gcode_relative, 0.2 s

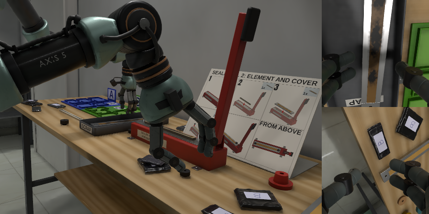R 427 -275 147, 47 -5 -88, 88 2 47, 36, tips 0 -27 146, 12 26 147, -12 26 147. L 519 474 75, -2 13 -99, -23 97 13, 52, tips 0 35 146, 12 -34 147, -12 -34 146. Base. Camera 193 -683 324, 38 90 -19, 92 -38 4

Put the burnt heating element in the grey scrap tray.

T1 G91 G1 X0.0 Y0.0 Z0.0 A0.0 B0.0 C0.0 S36.3
T2 G91 G1 X-0.6 Y-3.7 Z3.9 A-0.4 B-5.1 C4.1 S51.0
